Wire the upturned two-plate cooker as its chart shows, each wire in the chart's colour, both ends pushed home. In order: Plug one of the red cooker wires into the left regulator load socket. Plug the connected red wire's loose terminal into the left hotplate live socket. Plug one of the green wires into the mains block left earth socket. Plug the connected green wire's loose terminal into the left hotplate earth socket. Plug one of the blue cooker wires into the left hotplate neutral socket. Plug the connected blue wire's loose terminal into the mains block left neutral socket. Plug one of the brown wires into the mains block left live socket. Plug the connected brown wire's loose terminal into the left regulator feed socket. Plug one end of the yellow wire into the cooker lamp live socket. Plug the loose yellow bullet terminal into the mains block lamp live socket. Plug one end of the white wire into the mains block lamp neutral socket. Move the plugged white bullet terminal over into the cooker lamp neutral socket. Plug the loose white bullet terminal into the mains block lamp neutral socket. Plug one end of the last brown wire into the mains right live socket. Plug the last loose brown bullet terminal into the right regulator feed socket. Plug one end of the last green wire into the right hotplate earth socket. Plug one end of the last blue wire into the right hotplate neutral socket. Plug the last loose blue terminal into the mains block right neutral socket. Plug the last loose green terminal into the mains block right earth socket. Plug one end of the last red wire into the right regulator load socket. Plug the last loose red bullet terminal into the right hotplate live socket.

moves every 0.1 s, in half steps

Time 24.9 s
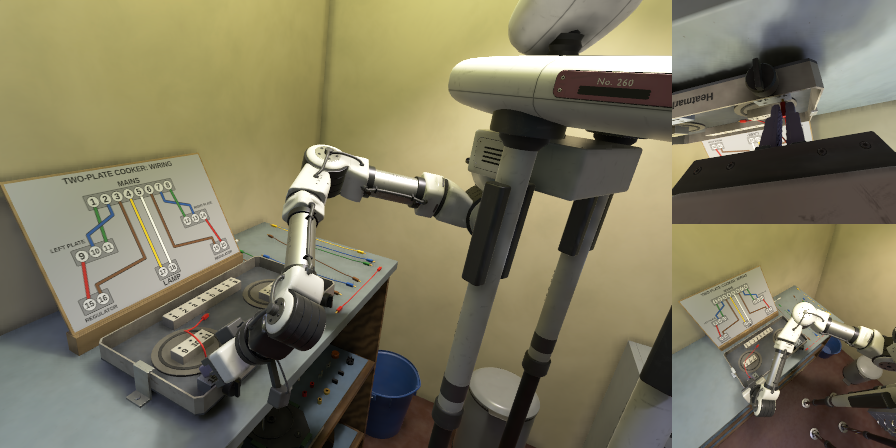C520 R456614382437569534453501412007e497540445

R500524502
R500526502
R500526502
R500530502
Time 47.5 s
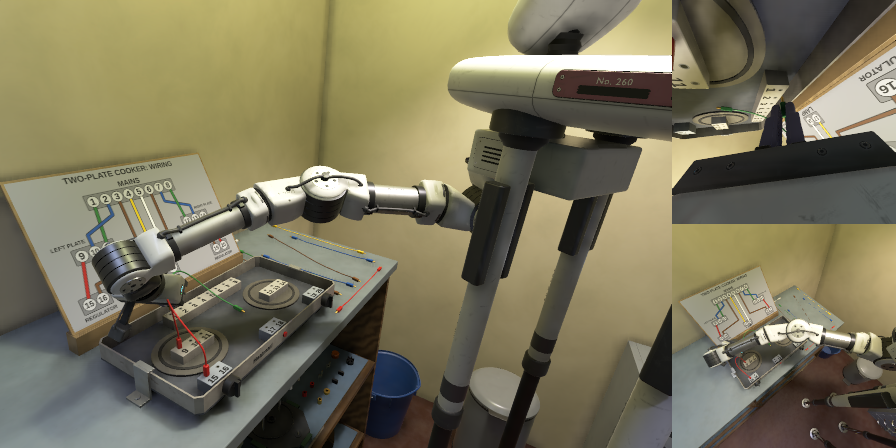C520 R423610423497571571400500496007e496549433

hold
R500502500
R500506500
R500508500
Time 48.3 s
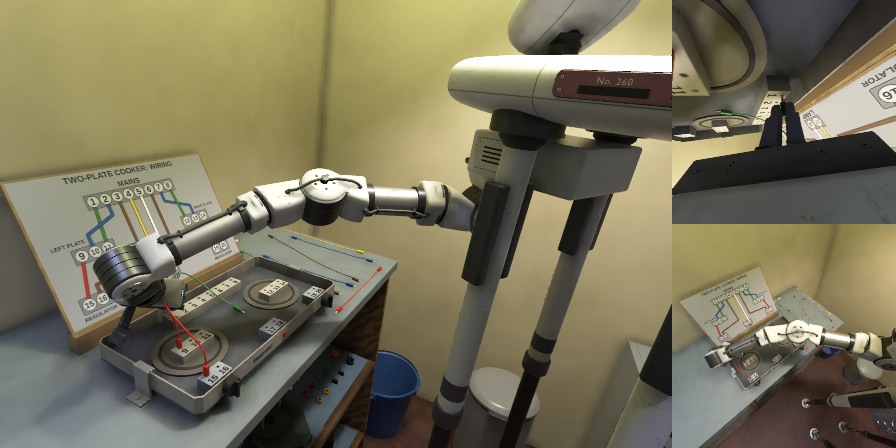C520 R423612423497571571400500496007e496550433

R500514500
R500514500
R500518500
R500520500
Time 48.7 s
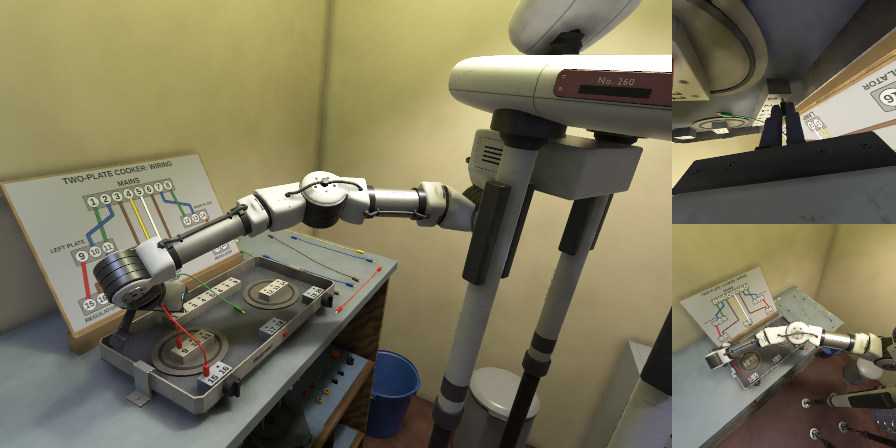C520 R423613423497570571400499496007e497551432

R500524502
R500528502
R500530502
R500532502
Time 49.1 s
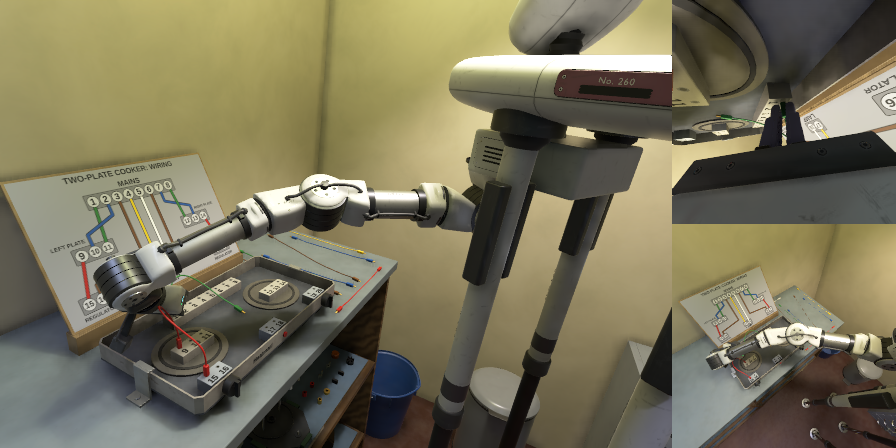C520 R423615423496569572400499496007e497553431

R502532502
R498502500500500500500
R500504502498500498500
hold
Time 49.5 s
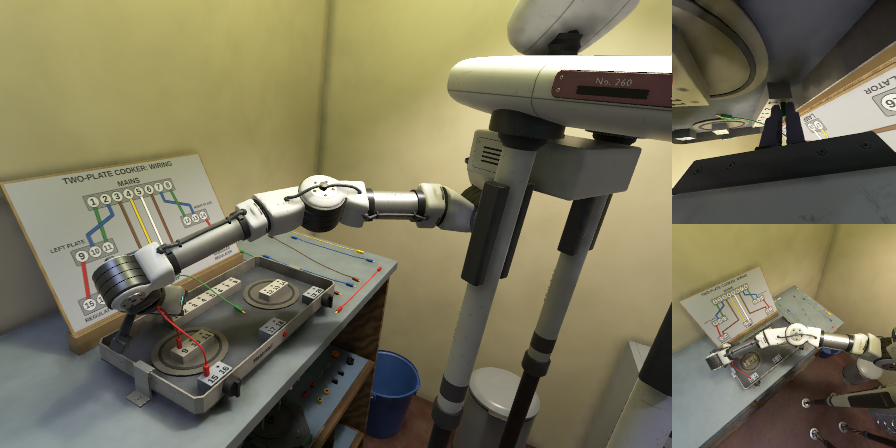C520 R423615423497569572400500496007e497553431

hold
hold
hold
R502500500496500499500
R502498500
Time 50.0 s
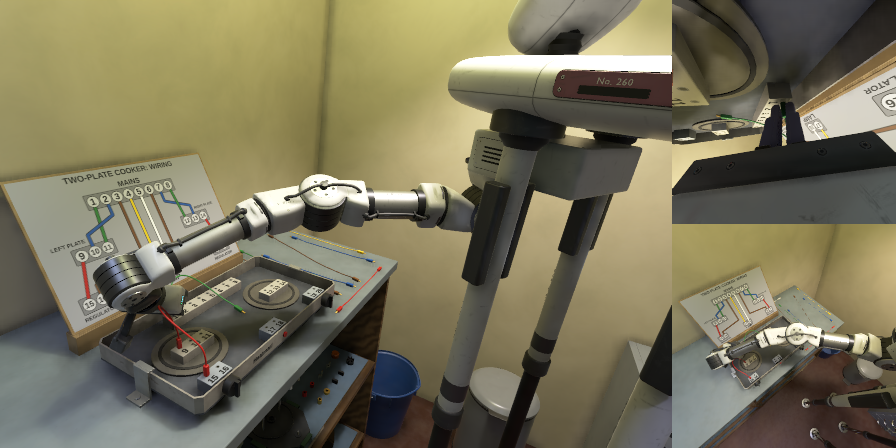C520 R423615423497570572400500496007e497552432

hold
hold
R500498500500502500510
R500498500500502500509
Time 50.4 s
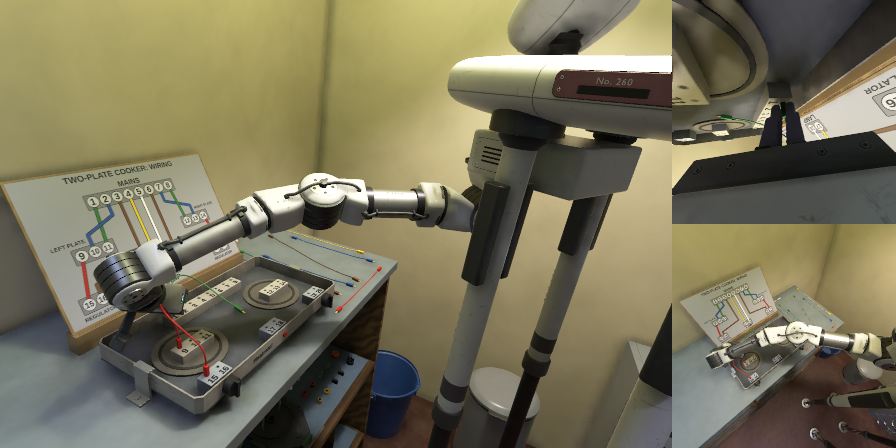C520 R423615423497571571400500496007e496552432

hold
hold
hold
hold
R501490494498500498500
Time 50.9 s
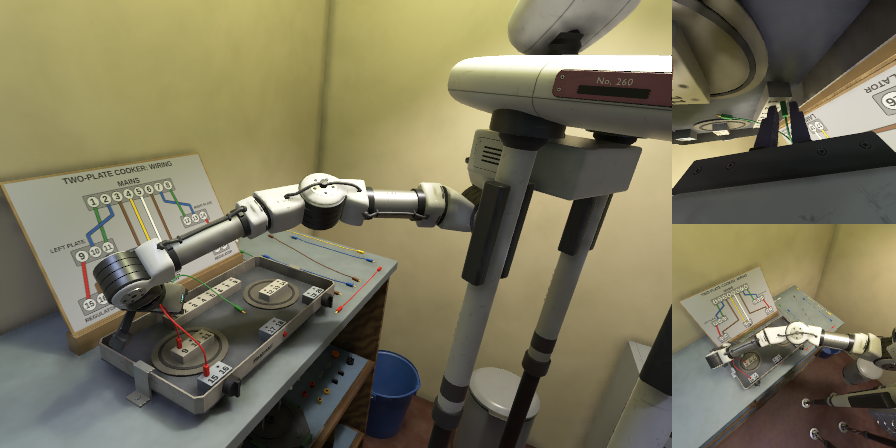C520 R423614423497571571400500496016e496552432

R501472484494498497500
R504458478487496493500
R508454481478496489500
R511454494466494485503
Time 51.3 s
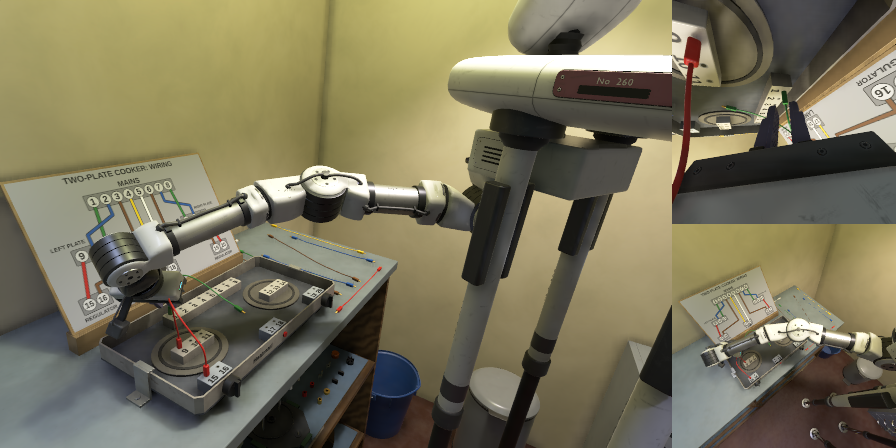C520 R424608419499576565400504494016e496548434

R517452507455488481500e499446589
R523450519446480475505e506446613
R531444529442470472500
R538448536444458473506
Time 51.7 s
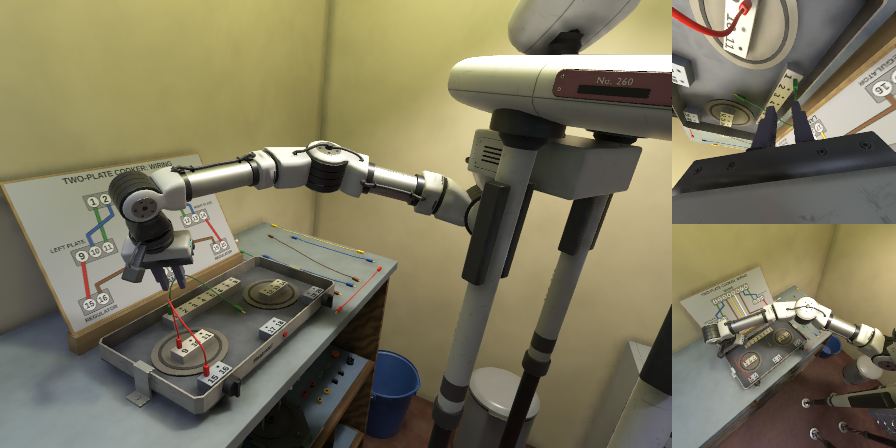C520 R429597422506593536404515478021e497538454

R544456545452448474500
R550478548458442473500
R553500553464438475500e528512595
R553524551465440473500e525528580
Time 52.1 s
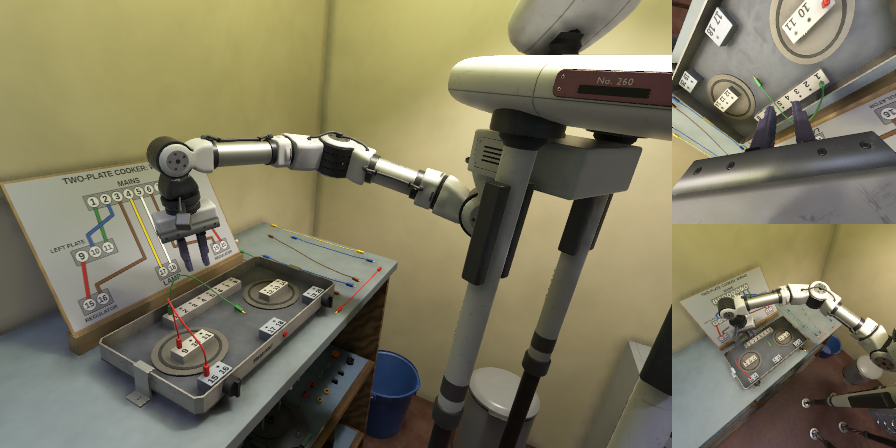C520 R438592431514598511423518439023e503537477

R548542548461444468500e521544561
R543556539458454465500
R534560533454466463500
R528556524458476465500
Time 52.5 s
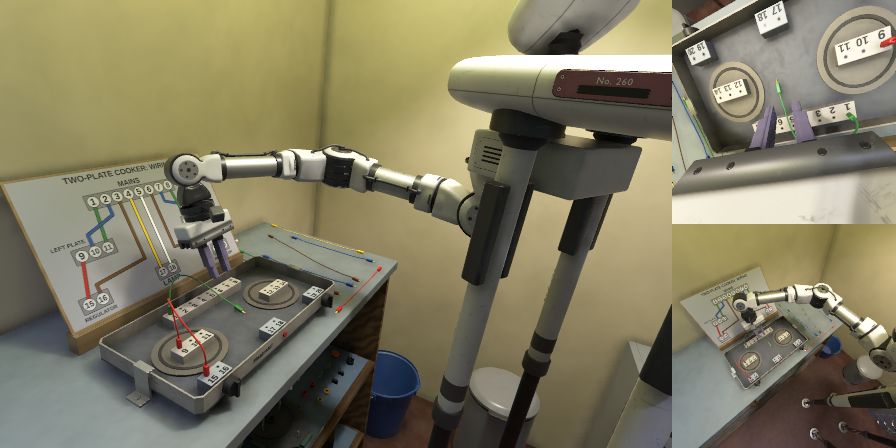C520 R447601440535593492451511414023e505548487

R523552517465484473500
R519548506477492481500
R516548501488496489500
R509538498
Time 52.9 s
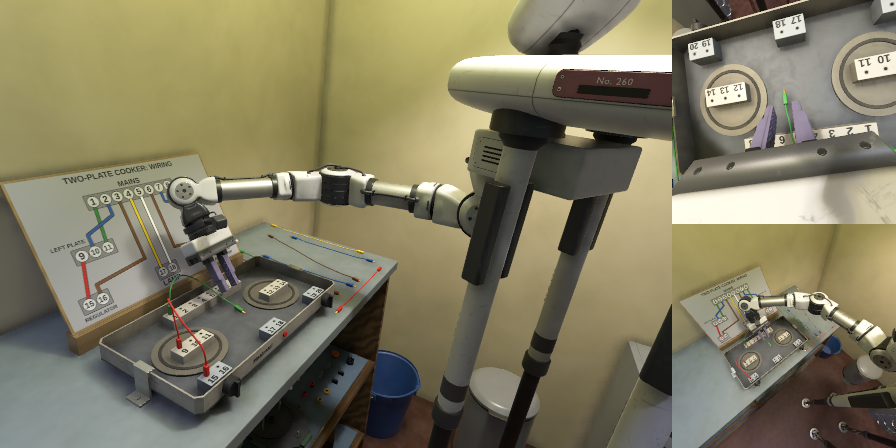C520 R451611442550584478458501409023e505559487

R504522499498500500500
hold
R500500500
hold
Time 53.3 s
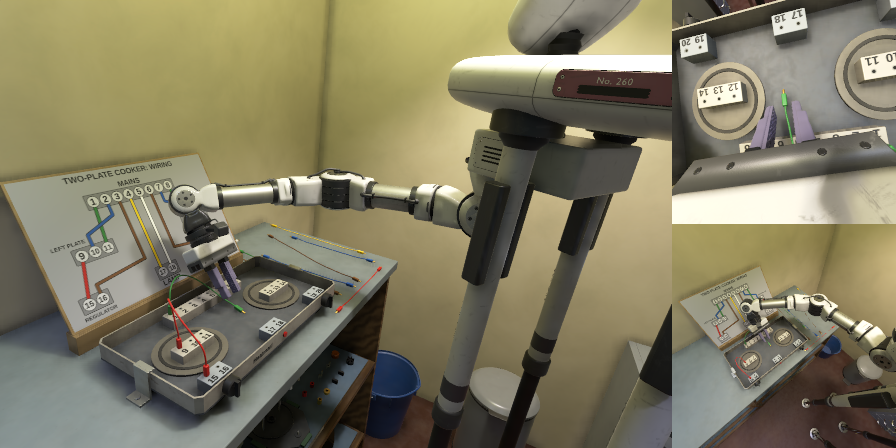C520 R451614442550584477458500409023e506561487

hold
hold
R505510497502500502500
R511520494503500505500e506500513
R518530493503500507500
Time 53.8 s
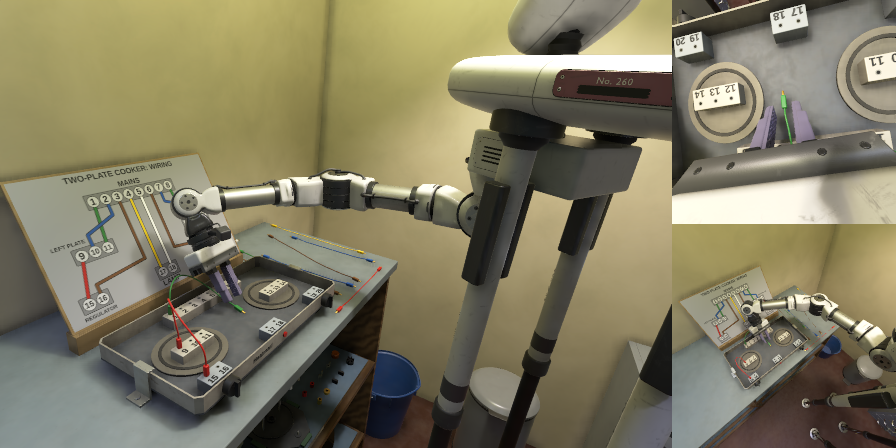C520 R452617441548585479459501409023e506561488

R518530493
R516526493501500504500
R509518494
R505510497
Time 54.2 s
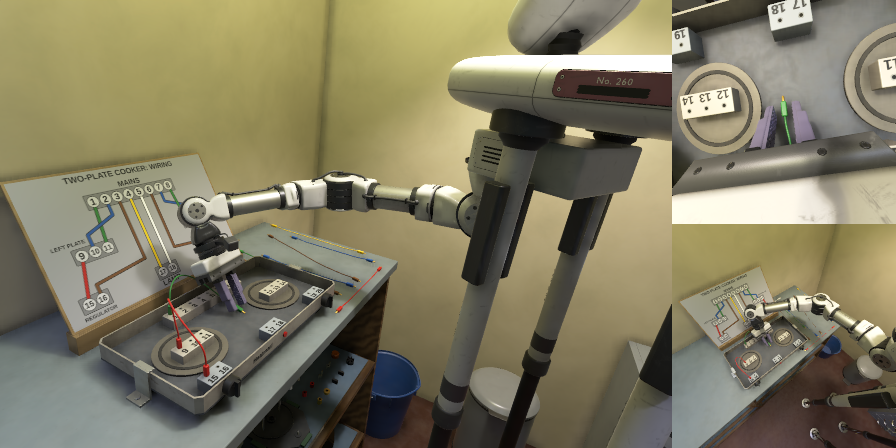C520 R455621440546586479459500409023e508563491

hold
hold
R500500500500500500477
hold
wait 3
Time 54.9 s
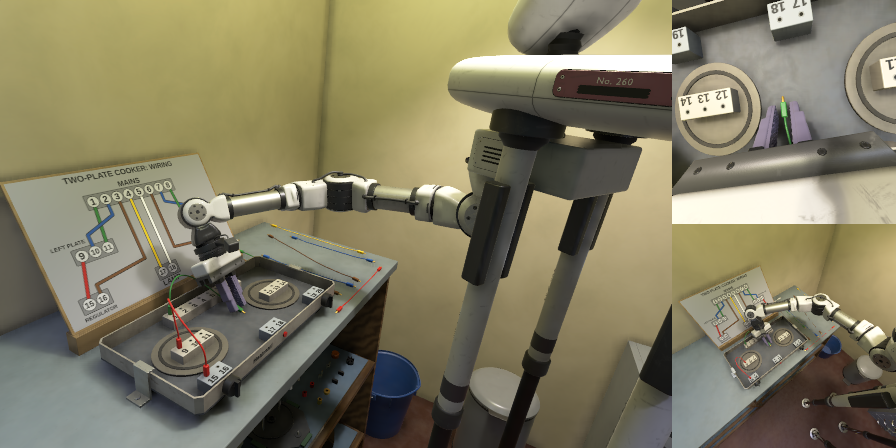C520 R455622440546586479459500409011e508564492

hold
hold
hold
R500478500502500502500
R498458498503500507500
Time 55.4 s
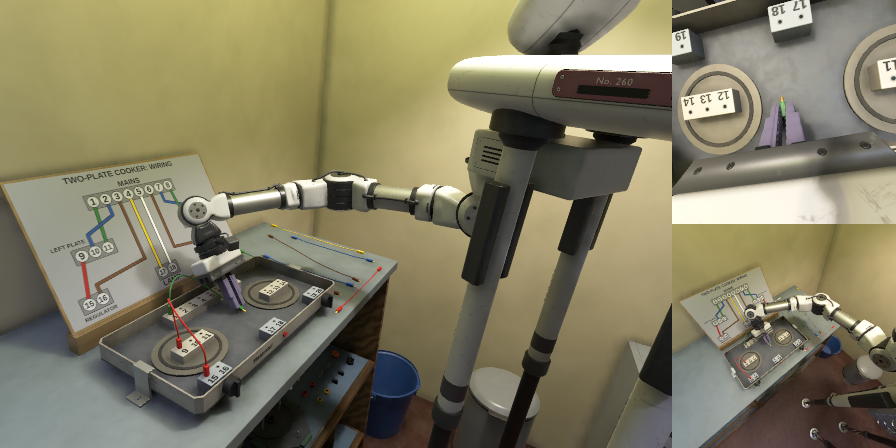C520 R455619440545587480458501409007e509563492

R496446491509500516500
R491450482515502527500e509448518
R486456469521502541500e509436516
R484464456526502552500e510434512
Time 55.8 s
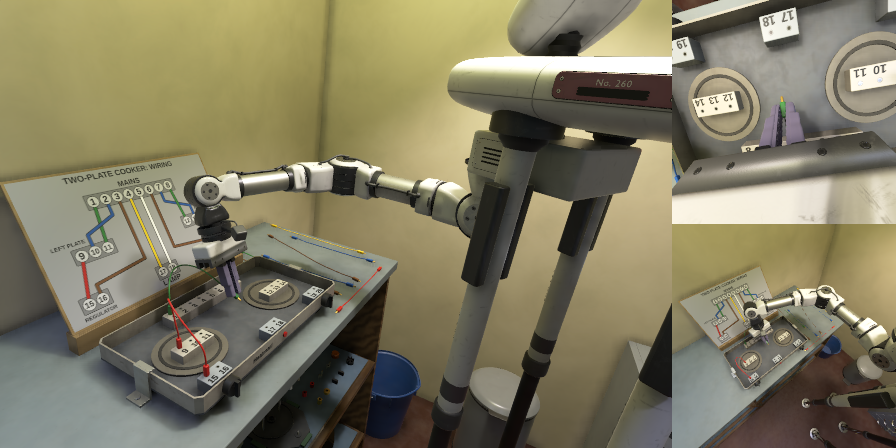C520 R453610435525596490457502409007e510553495

R480472445531502561500
R479480441532502565500
R477488439532502565500
R476494436532502565500
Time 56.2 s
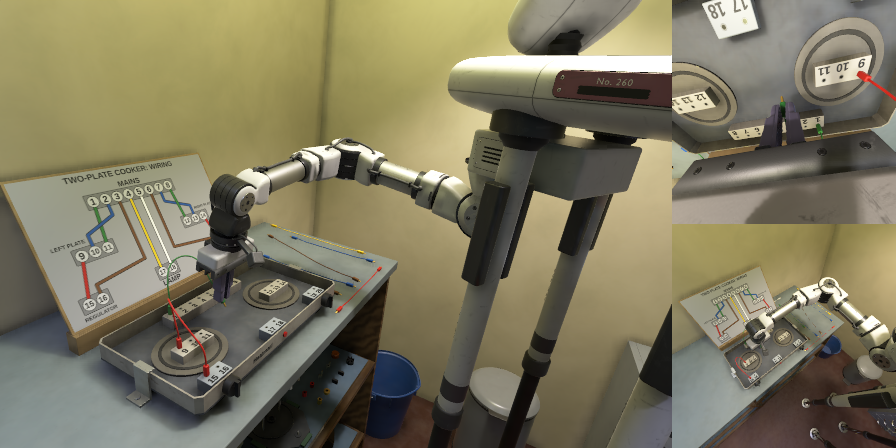C520 R449606424481597512455503411007e510542493

R476494434532502565500e472452433
R478492437530502563500
R480494447526502556500
R484502458520502545500
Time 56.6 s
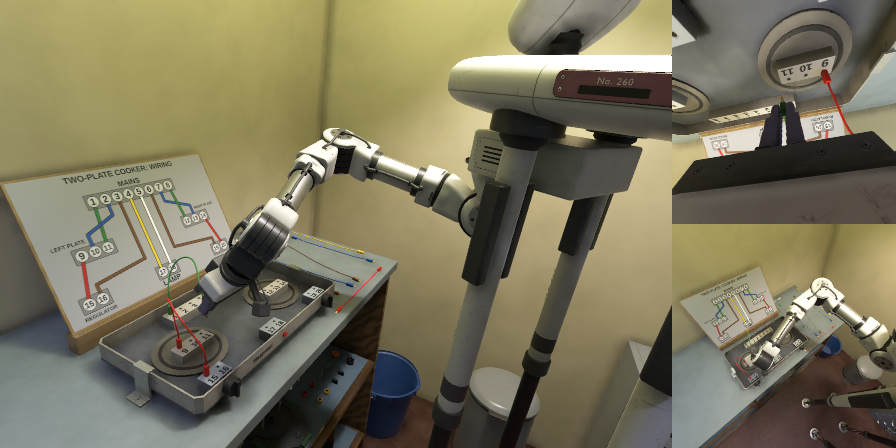C520 R445605413448581529453501412007e504535478

R490520476513500529500
R496532489507500516500e487514471
R498528498
hold
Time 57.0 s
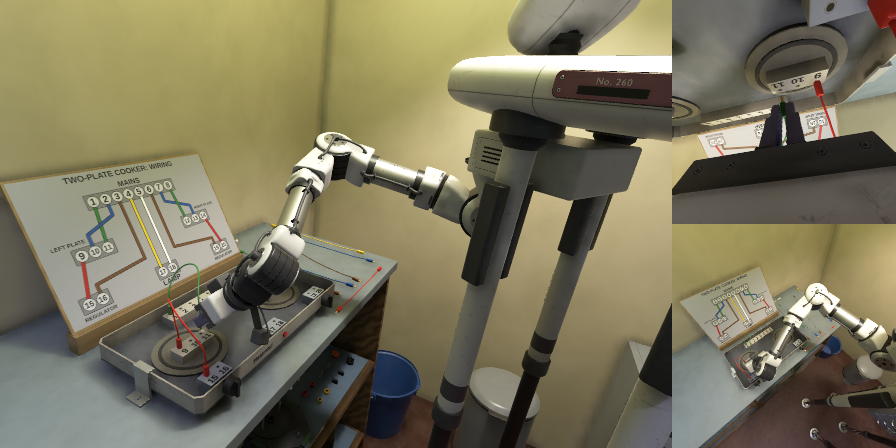C520 R444610409437570533453500412007e501537471

hold
hold
hold
R500502502
R500506502
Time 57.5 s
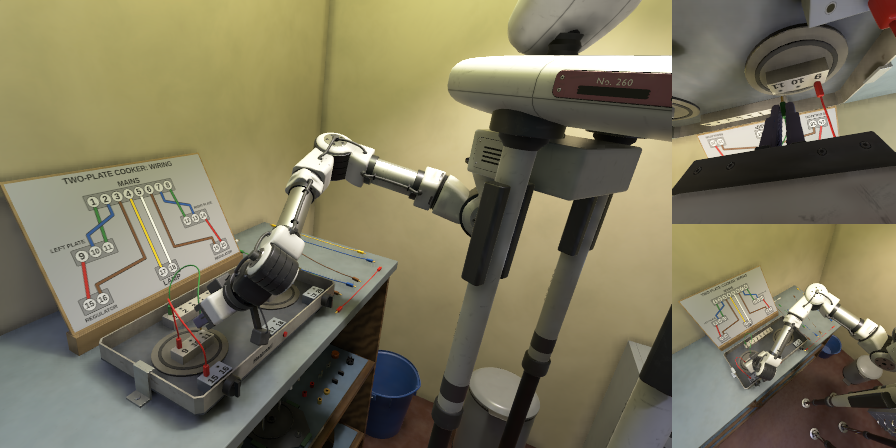C520 R444610410437570533453500412007e501537472

R500508502
R500508502
R498508502
R498510502
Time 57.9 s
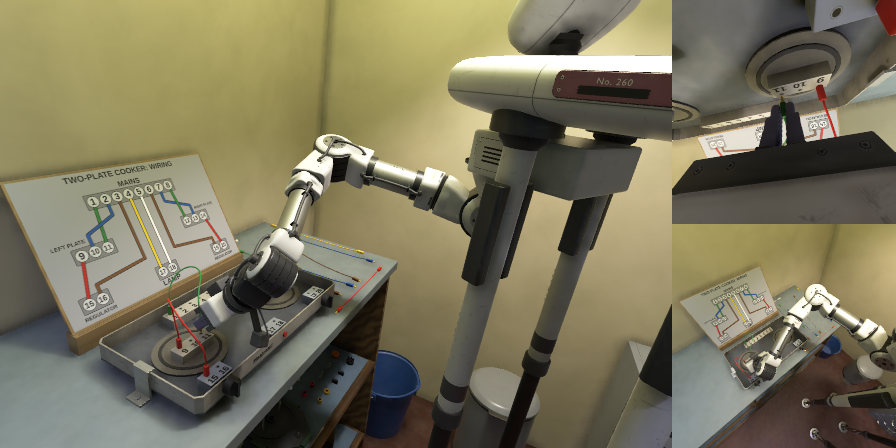C520 R444612410437570533453500412007e501538472

R500512500
R500514500
R500514502
R500518502
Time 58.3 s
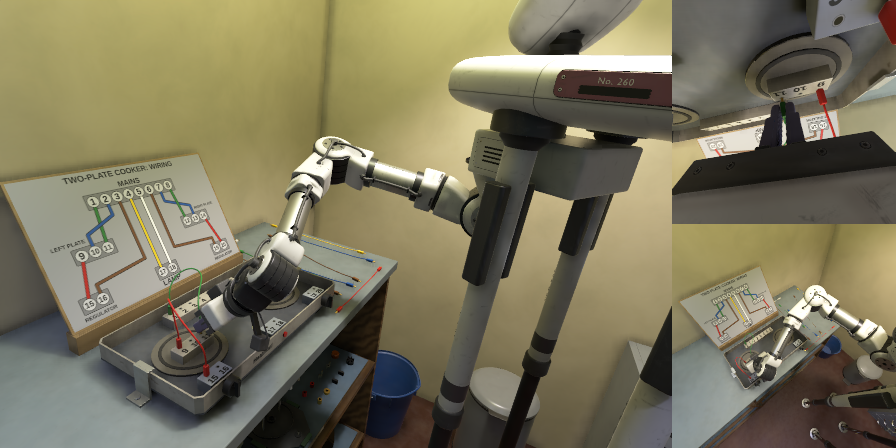C520 R444613410437570533453500412007e500539471

R500522502
R500524502
R500528502e498508500
R500532502e498508500
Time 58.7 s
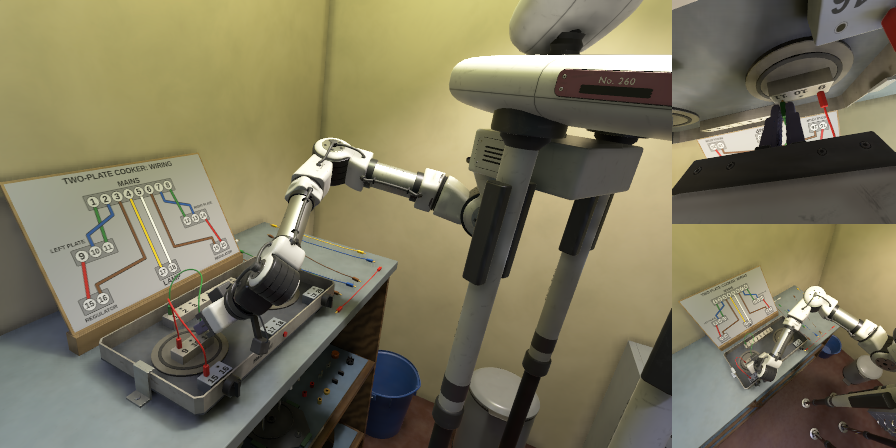C520 R444615410436569534453499412007e500540471

R500534502
R498502500500500500500
R500502502499500496500
hold
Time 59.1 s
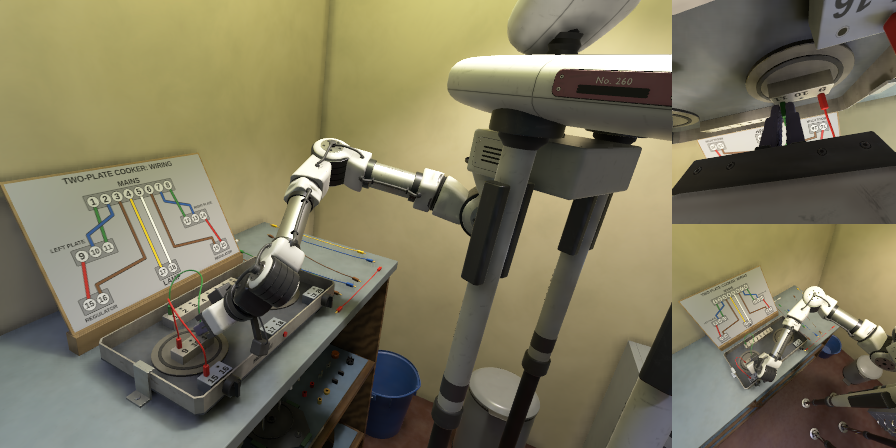C520 R444615410436569534453500412007e500540471

hold
hold
hold
R500500502498500498500
R500498502
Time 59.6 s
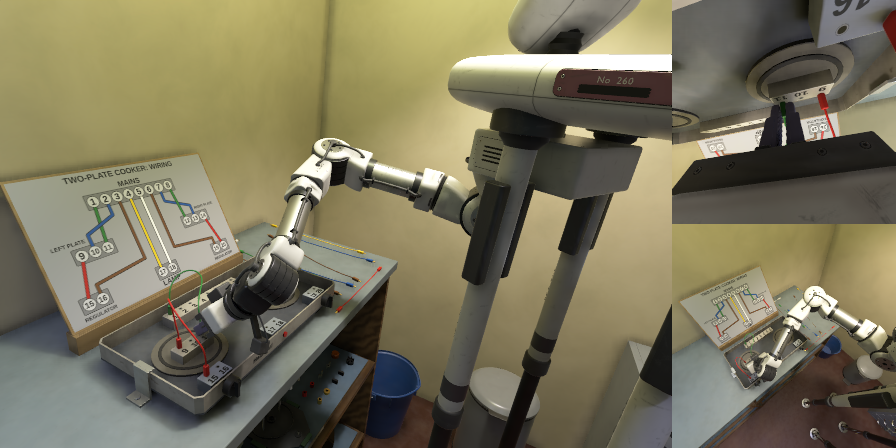C520 R444615410437570533453500412007e500540471

hold
hold
R500498502500500500510
R500498502500500500509
hold
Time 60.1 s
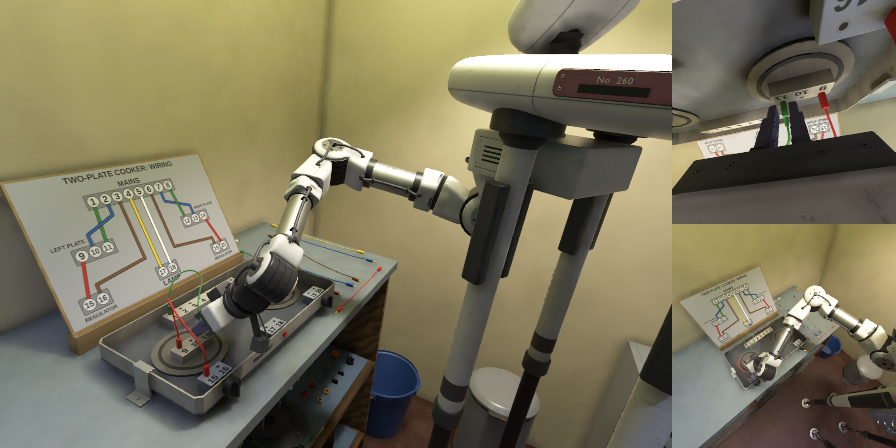C520 R444615410437571533453500412017e500540472

hold
R507490497
R516472491498500498500
R529460496497500493500
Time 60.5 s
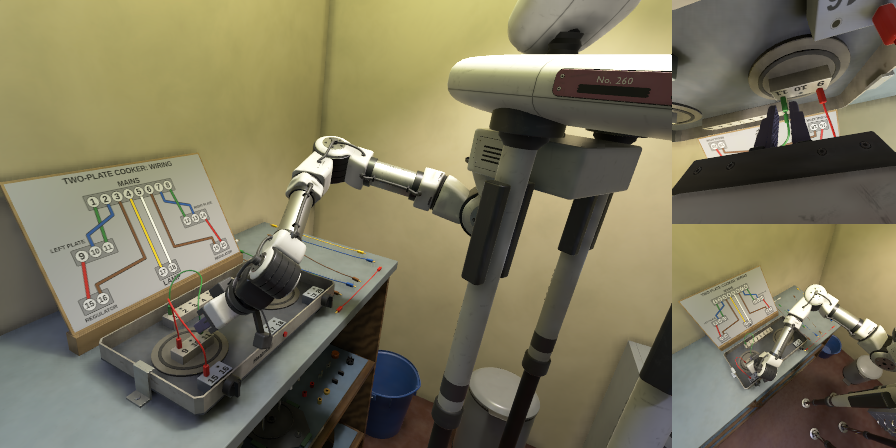C520 R446611409438571532453500412016e501539472

R541460510492500488500e518470534
R548470534488500479503e529472561
R557484560483500470500e542482586
R562494577481500464500e556494607
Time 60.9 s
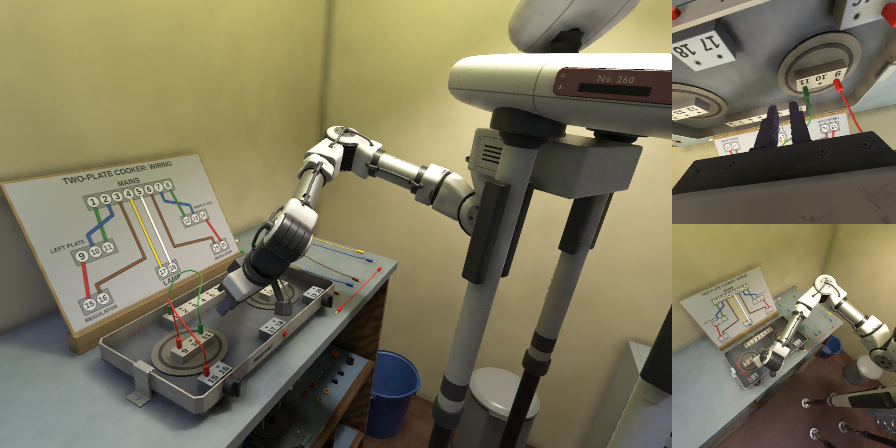C520 R456606417450583526453499412017e506534483

R567500586479500459500e566504611
R568500589479500459500e574512610
R570502591479500459500e581518606
R570502591477500459500e585518594
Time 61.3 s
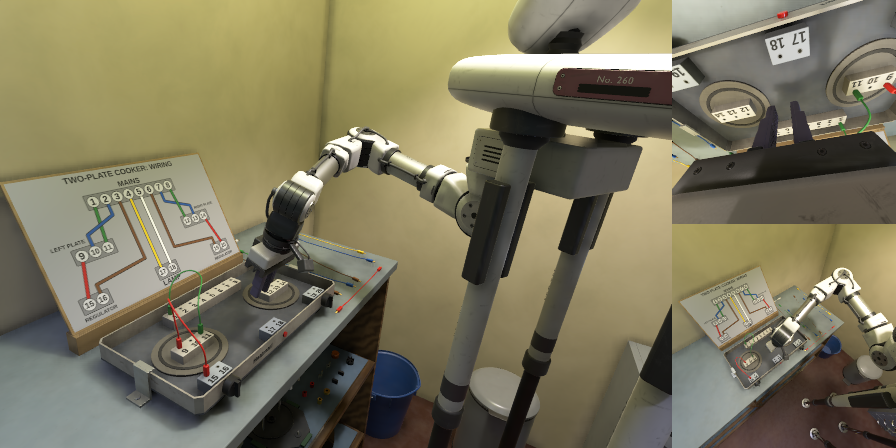C520 R469606435474596513453500411019e520535505

R570502591478500457500
R570500591478500457503
R570500591480500457500
R570502589479500459500e581526555
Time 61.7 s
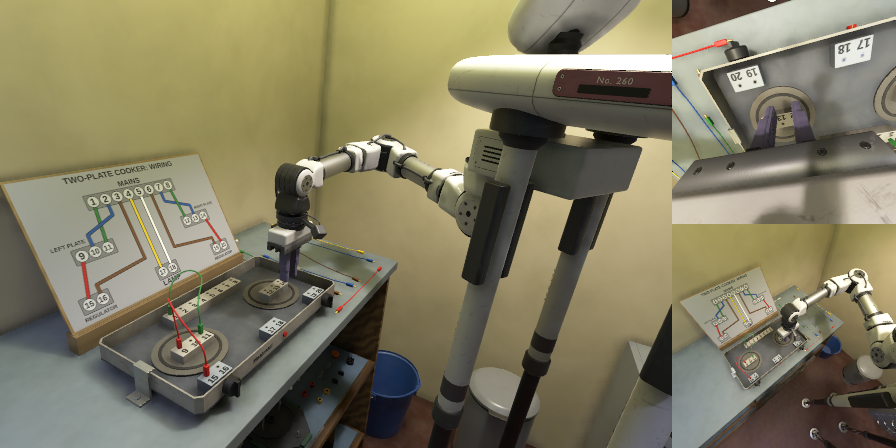C520 R483606453503600498454500411022e537541521

R570502589479500459500
R570502591480500457500
R570504591478500457500
R568508591480500457500e560526526
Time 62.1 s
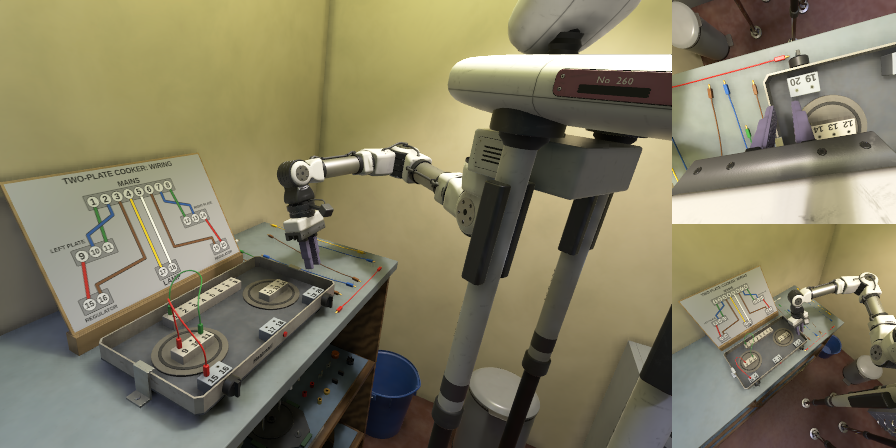C520 R497606470531594483453499412022e552547529

R568514589480498457500e553518521
R565522584479498459500e537496511
R562532579479498459500e525486507
R552540567484500466500e512484502
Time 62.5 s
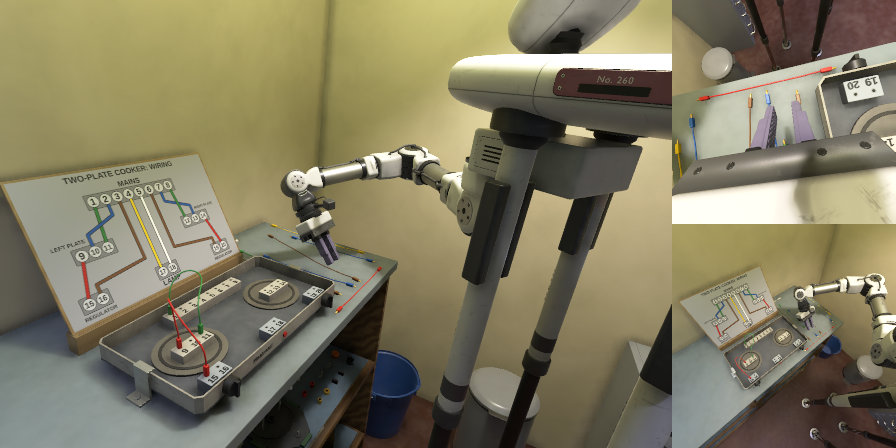C520 R510611487555578471454499411022e561548532

R541544549489500473500e494482497
R531546529493500482500e491490496
R522546511496500491500e494506499
R514536501e498512500
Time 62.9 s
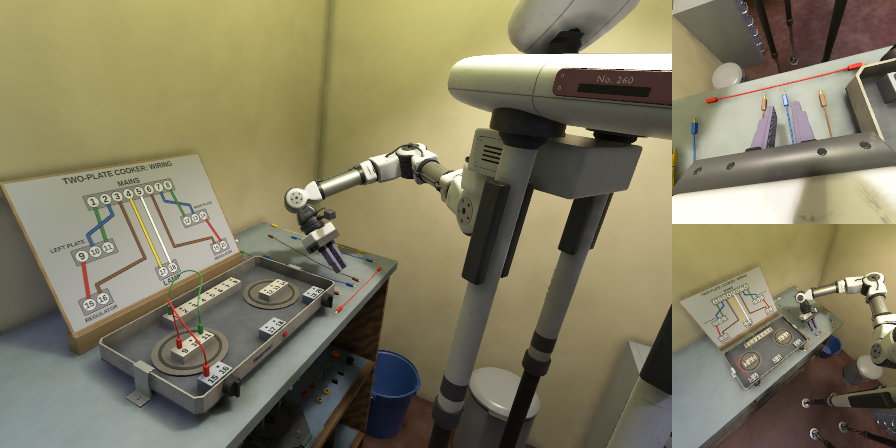C520 R516620492563570467454500411022e560546532

R507522497e496508499
Re496502499
hold
hold
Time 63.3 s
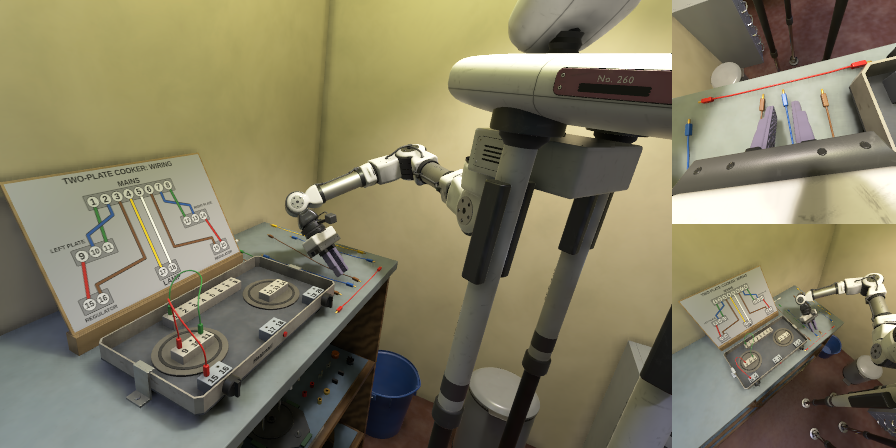C520 R516622492563570467454500411022e560547532

R507508497
R514518492
R521526488
R521528486500500498500
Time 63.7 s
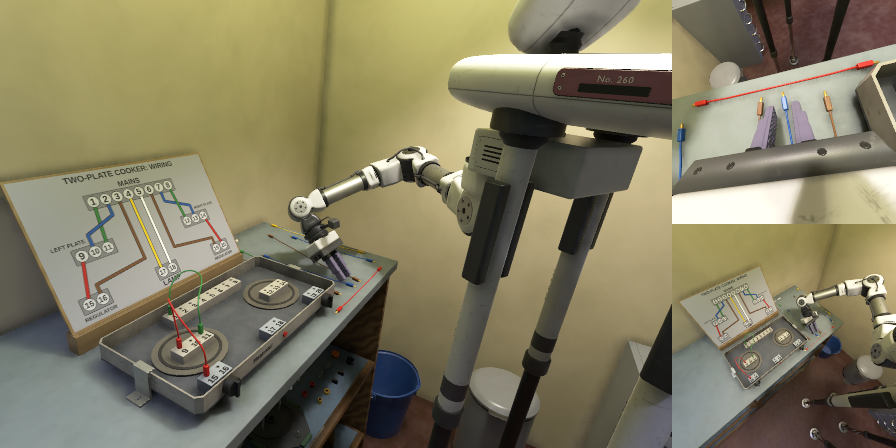C520 R519625490563571467454500411022e562549533

R519522487
R514516492
hold
hold
R502502498500500500478
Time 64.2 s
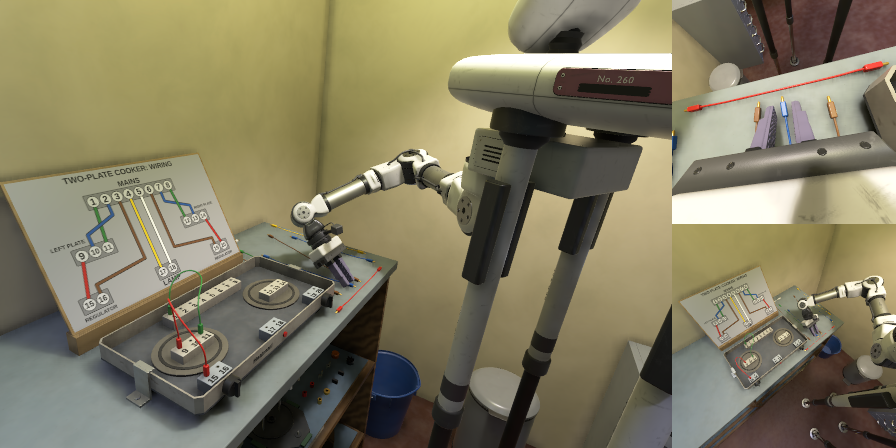C520 R521628489563570467454500411022e563551533

hold
hold
hold
hold
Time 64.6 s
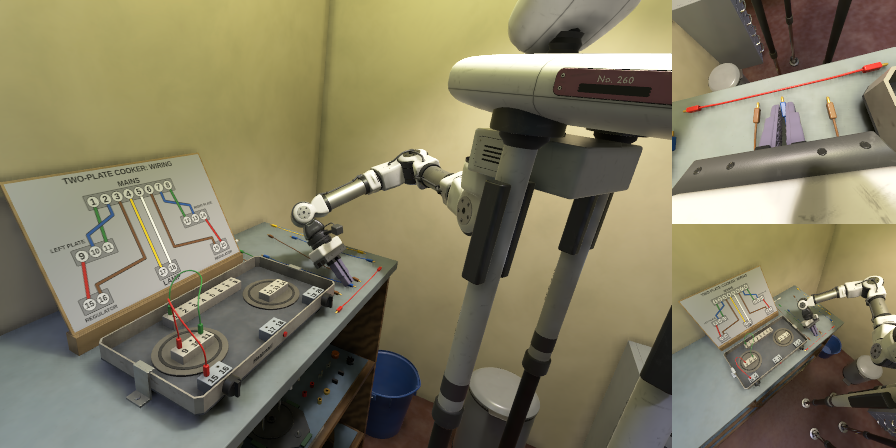C520 R521628488563570467453500411008e563551533

hold
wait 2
R502480502
R500458500502498502500
R495440495503498507500
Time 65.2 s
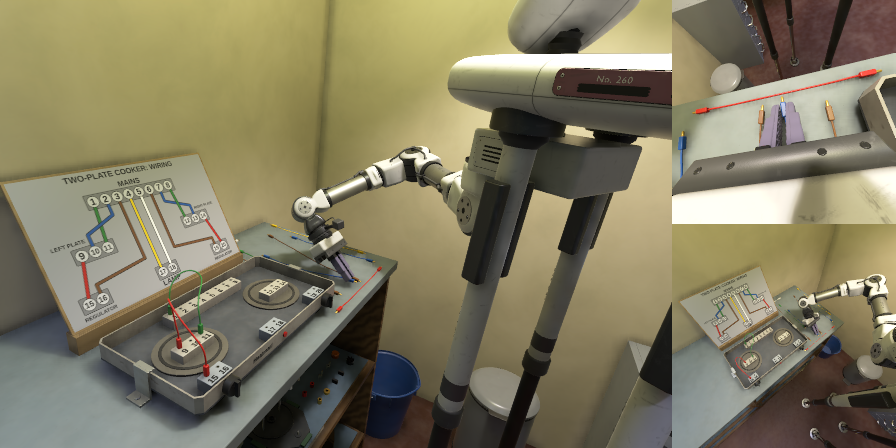C520 R521624489563571468454500411007e564549533

R490434488504500509500e511452498
R481424480505500515500e513446496
R473412470506500520500e510436492
R467402461508498524500e510434490
